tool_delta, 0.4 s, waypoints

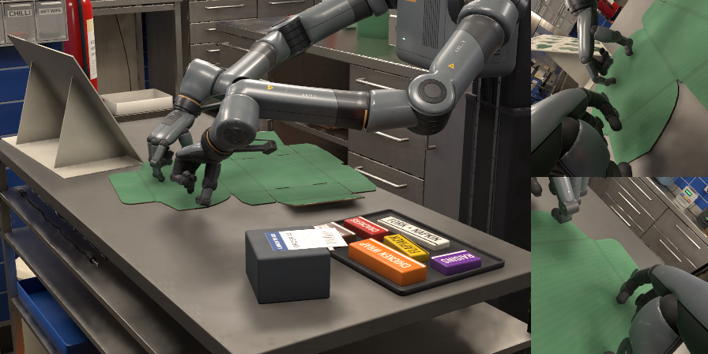R -206 553 1781, 0 100 0, -72 0 -69, 39, tips 17 9 115, 27 84 116, 6 44 75, -13 40 67. L -149 543 1589, -29 96 -2, 52 14 -85, 24, tips 18 -18 107, 26 -74 109, 6 -44 75, -13 -40 67. Base. Camera 1404, 0 30 95, 100 1 0

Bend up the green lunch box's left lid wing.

R500500511500500500499t502501501i500500500m500500499r500500500 L504500521500500500499t500500500m500500500r500500501
